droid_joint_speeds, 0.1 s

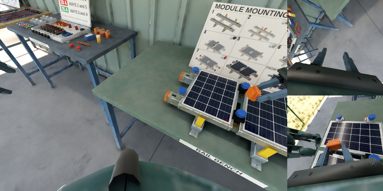R joints 51 93 -59 88 144 -78 90, 389 -430 186, 19 75 -64, 97 -25 -1, 39. L joints 87 82 -67 124 80 -83 130, 440 351 265, 51 0 -86, -86 3 -51, 54. Torso joints 396. Base. Head -6 46. Camera 109 -8 505, 69 -7 -72, -10 -100 0

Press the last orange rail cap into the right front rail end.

[0.00, 0.00, 0.00, 0.00, 0.00, 0.00, 0.00, 1.00, 0.00, 0.00, 0.00, 0.00, 0.00, 0.00, 0.00, 0.51, 0.000, -0.011, -0.117, -0.54, 0.00, 0.00]
